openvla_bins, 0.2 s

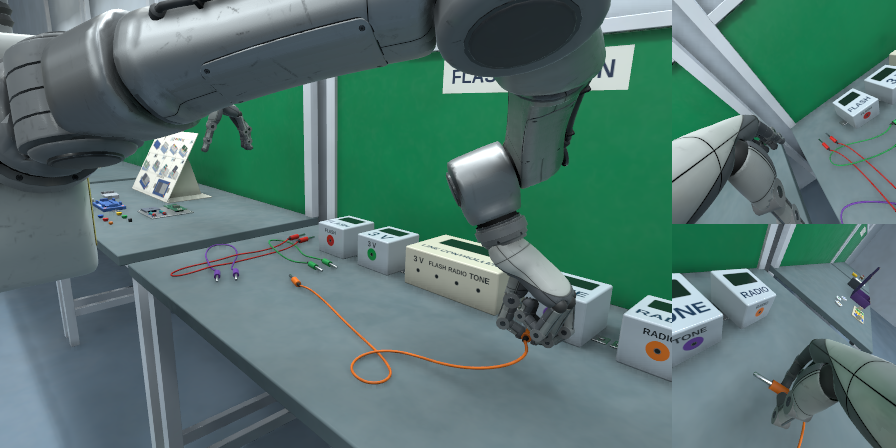R 260 159 636, -11 91 39, 78 32 -54, 0, tips 18 41 121, 19 63 122, 7 48 68, -11 46 60. L -287 -206 1221, 0 97 25, -76 16 -63, 104, tips 9 10 133, 25 -112 135, 7 -113 135, -11 -113 131. Base. Camera 376, 0 -97 -25

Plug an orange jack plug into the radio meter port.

161 135 101 131 145 135 0 128 128 128 129 127 127 128 128 128 128 128 128 128 128 128 128 128 128 255 128 128 128 128 128 128 128 128 128 128 128 128 128 128 128
